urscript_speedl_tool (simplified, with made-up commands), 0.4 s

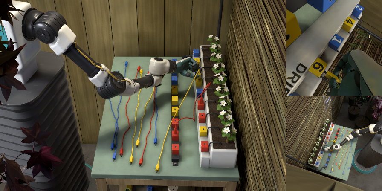R 237 1117 1445, 89 23 -41, 39 13 91, 2, tips 19 34 107, 19 56 107, 7 46 62, -10 43 55, -22 42 50. Base. Camera 1242, -2 65 76, 100 4 0

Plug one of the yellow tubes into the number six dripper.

speedl(in_tool([0.002, 0.000, 0.000, 0.00, 0.00, 0.00]), a=5)
rq_move(255)
set_thumb([0.002, 0.019, -0.013])
set_index([0.005, -0.017, -0.013])
set_middle([0.000, -0.002, 0.002])
set_ring([0.000, 0.000, 0.003])
set_little([0.000, 0.000, 0.000])
set_base([0.000, 0.000, 0.000])
